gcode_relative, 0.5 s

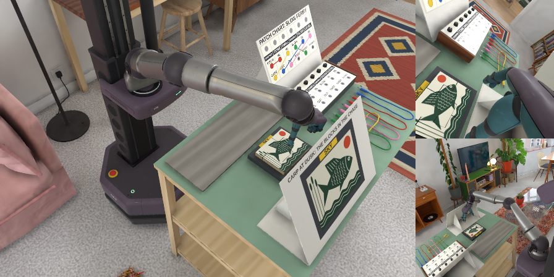R 687 113 910, 0 0 -100, 4 100 0, 94, tips 15 -7 124, 24 101 126, 6 101 125, -10 40 66, -22 39 59. Base. Camera 955 -614 1725, -43 48 -76, 74 68 1

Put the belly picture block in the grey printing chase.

M2
